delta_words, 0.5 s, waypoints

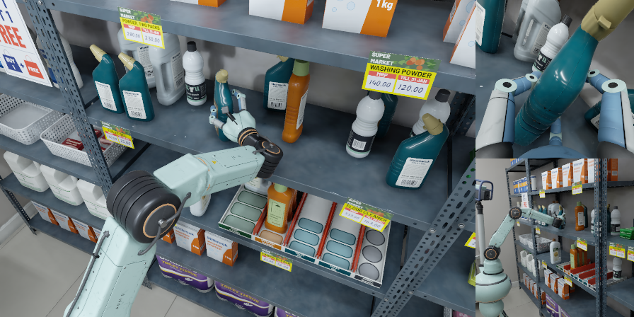R -41 593 847, -42 0 91, 91 -1 42, 66, tips 0 -31 149, 37 27 147, -38 26 147. Base. Camera 1071, 0 69 72, 100 0 0

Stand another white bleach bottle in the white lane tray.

R right 1 down 3 tipaway 0 open 49t500480498i524509500m477510500 B500500500
